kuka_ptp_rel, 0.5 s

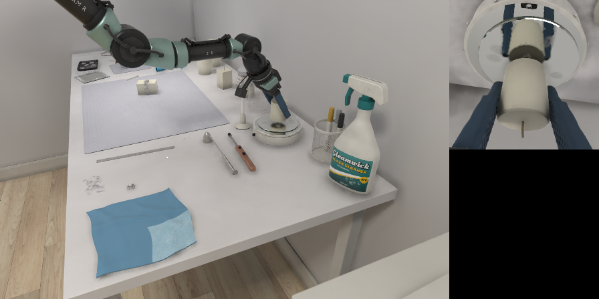R joints -5 32 -1 55 1 -57 0, 661 63 78, 50 5 -87, -10 99 0, 49. Torso joints 703. Camera 184 -722 508, 29 80 -53, 93 -37 -3

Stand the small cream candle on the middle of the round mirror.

PTP_REL {A1 -0.17, A2 1.16, A3 -0.04, A4 -4.29, A5 -0.05, A6 3.06, A7 0.19}
GRIP(72.4)
